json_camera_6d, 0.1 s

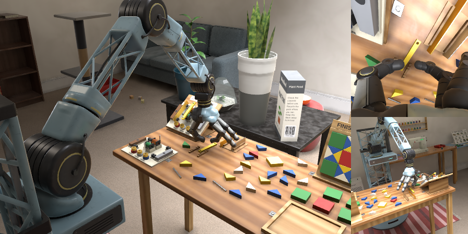R 145 111 1484, 11 92 39, 92 5 -39, 23, tips 0 -24 158, 30 125 157, 0 22 160, -30 125 157. Base. Camera 754, -2 -91 -41
{"arm": {"position": [0.145, 0.111, 1.484], "rotation": [0.372, -0.399, 0.838, 0.921, 0.048, -0.386], "gripper": 0.023, "thumb": [0.000, -0.024, 0.158], "index": [0.030, 0.125, 0.157], "middle": [0.000, 0.022, 0.160], "ring": [-0.030, 0.125, 0.157]}, "base": [0.000, 0.000, 0.000]}

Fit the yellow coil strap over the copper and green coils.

{"arm": {"position": [0.147, 0.108, 1.485], "rotation": [0.634, -0.338, 0.696, 0.768, 0.170, -0.617], "gripper": 0.023, "thumb": [0.000, -0.025, 0.158], "index": [0.030, 0.125, 0.157], "middle": [0.000, 0.022, 0.160], "ring": [-0.030, 0.125, 0.157]}, "base": [0.000, 0.000, 0.000]}
